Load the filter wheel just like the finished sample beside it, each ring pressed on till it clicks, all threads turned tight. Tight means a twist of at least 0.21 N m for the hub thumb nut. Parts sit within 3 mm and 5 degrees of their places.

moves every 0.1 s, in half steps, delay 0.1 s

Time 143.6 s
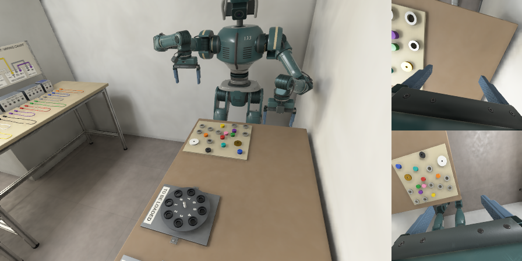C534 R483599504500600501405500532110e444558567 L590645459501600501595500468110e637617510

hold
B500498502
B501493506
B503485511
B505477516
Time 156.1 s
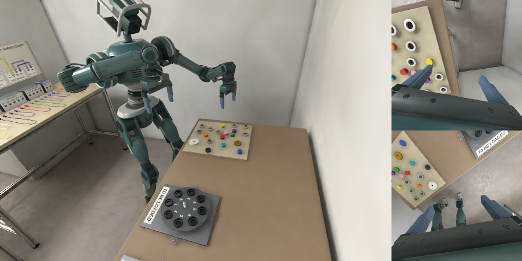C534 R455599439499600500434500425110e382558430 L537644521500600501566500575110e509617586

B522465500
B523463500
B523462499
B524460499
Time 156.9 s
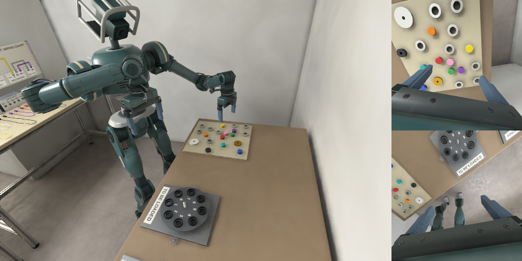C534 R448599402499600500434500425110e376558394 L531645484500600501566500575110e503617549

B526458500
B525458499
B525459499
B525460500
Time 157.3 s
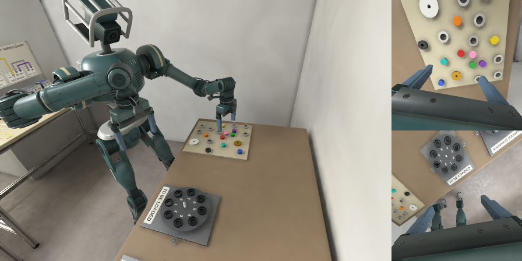C534 R444599382499600500434500425110e372558374 L527645463500600501566500575110e499617529

B525460500
B523461500
B523462499
B522463499
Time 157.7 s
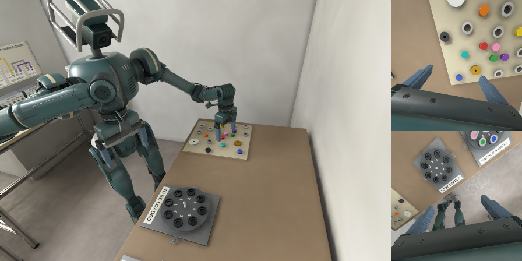C534 R441599363499600500434500425110e369558354 L524645444500600501566500575110e496617510

B522465500
B521466500
B520468500
B518470500
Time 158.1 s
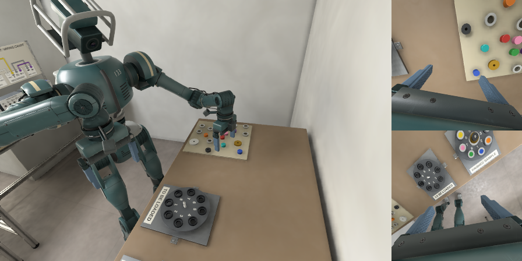C534 R438599346499600500434500425110e365558337 L521645427500600501566500575110e493617492

B517473500
B516474500
B514476499
B512479500
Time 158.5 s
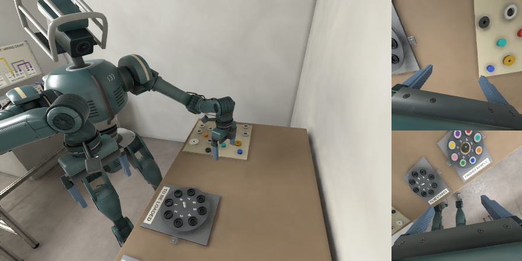C534 R435599331499600500434500425110e362558321 L518645413500600501566500575110e490617476

B511482500
B510485500
B508487500
B506490500
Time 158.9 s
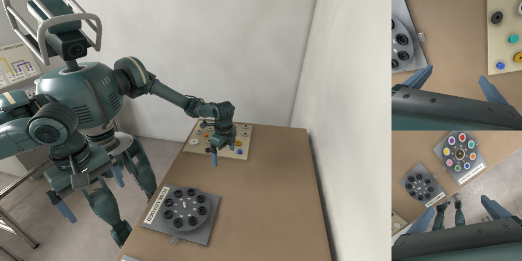C534 R434599324499600500434500425110e361558315 L517645406500600501566500575110e489617469

B504493500
B503496500
hold
hold
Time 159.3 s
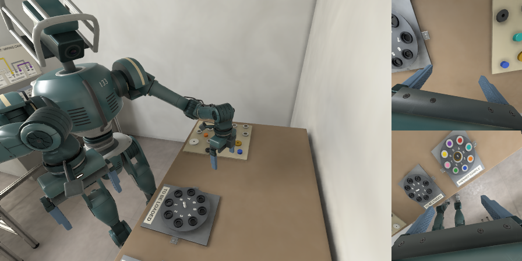C534 R434599321499600500434500425110e361558311 L517645403500600501566500575110e488617466

hold
hold
hold
R498500499 L502500501500502500460
R494500492500502500500 L505502509500512500460e507490516
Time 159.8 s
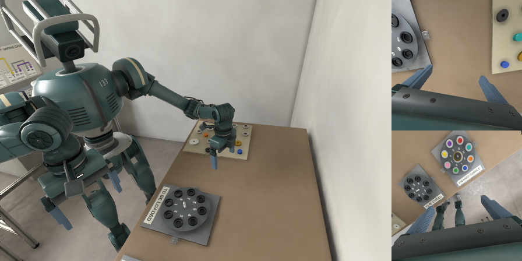C534 R434599321499600500434500425110e361558311 L517645403500600501566500575110e488617466

R486500483500506500500 L513506521500524500460e516478534
R474500468500512500500 L523510535500540500460e525462554
R465500458500516500500 L530514548500554500460e527452568
R458500453500516500500 L540518564500566500460e517456574
